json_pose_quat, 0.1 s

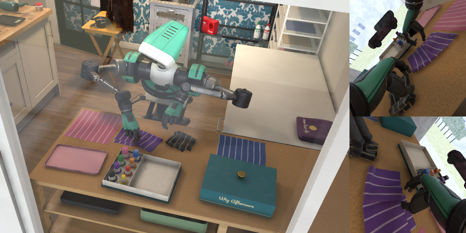R 589 -6 850, -5 -1 -100, 72 69 -5, 35, tips 15 22 124, 24 72 125, 6 72 126, -10 41 66, -22 39 60. L 458 139 876, 9 -3 -100, -95 29 -10, 36, tips 15 -22 124, 24 -72 126, 6 -73 125, -10 -41 66, -21 -39 60. Base. Camera 1863 505 1993, -79 -19 -59, -28 96 7
{"right": {"position": [0.589, -0.006, 0.850], "rotation": [0.022, -0.392, -0.919, 0.017], "gripper": 0.035, "thumb": [0.015, 0.022, 0.124], "index": [0.024, 0.072, 0.125], "middle": [0.006, 0.072, 0.126], "ring": [-0.010, 0.041, 0.066], "little": [-0.022, 0.039, 0.060]}, "left": {"position": [0.458, 0.139, 0.876], "rotation": [0.028, -0.596, 0.802, -0.039], "gripper": 0.036, "thumb": [0.015, -0.022, 0.124], "index": [0.024, -0.072, 0.126], "middle": [0.006, -0.073, 0.125], "ring": [-0.010, -0.041, 0.066], "little": [-0.021, -0.039, 0.060]}, "base": [0.000, 0.000, 0.000]}

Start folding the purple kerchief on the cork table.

{"right": {"position": [0.589, -0.005, 0.850], "rotation": [0.021, -0.467, -0.884, 0.020], "gripper": 0.034, "middle": [0.006, 0.071, 0.125]}, "left": {"position": [0.457, 0.146, 0.877], "rotation": [0.024, -0.589, 0.807, -0.036], "index": [0.024, -0.072, 0.125], "little": [-0.022, -0.039, 0.059]}}
